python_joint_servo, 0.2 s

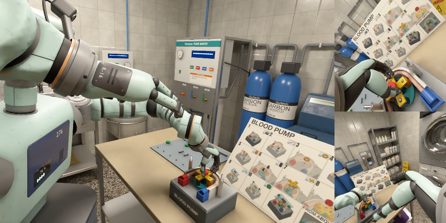R joints 80 98 -14 134 -101 78 -89, 375 -159 437, 22 80 -55, 96 -29 -4, 81, tips 13 -10 103, 18 89 104, 3 90 105. L joints 88 44 -67 99 100 -129 149, 562 123 134, -1 1 -100, -82 -58 0, 32, tips 13 -17 104, 20 -62 105, 6 -62 105. Torso joints 226. Base. Camera 402 -474 516, 1 96 -28, 100 0 5
right.servo_j([1.388, 1.705, -0.252, 2.340, -1.771, 1.356, -1.558])
right.gripper.move(0.081)
right.move_thumb(0.013, -0.010, 0.103)
right.move_index(0.018, 0.089, 0.104)
right.move_middle(0.003, 0.090, 0.105)
left.servo_j([1.536, 0.776, -1.176, 1.727, 1.740, -2.254, 2.595])
left.gripper.move(0.032)
left.move_thumb(0.013, -0.017, 0.104)
left.move_index(0.020, -0.062, 0.105)
left.move_middle(0.006, -0.062, 0.105)
torso.move(0.226)
base.move(0.000, 0.000, 0.000)

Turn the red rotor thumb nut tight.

right.servo_j([1.392, 1.702, -0.256, 2.340, -1.774, 1.359, -1.556])
left.servo_j([1.515, 0.870, -1.177, 1.841, 1.756, -2.249, 2.620])
left.move_thumb(0.012, -0.017, 0.104)
left.move_middle(0.006, -0.061, 0.105)
base.move(0.000, 0.000, -0.001)
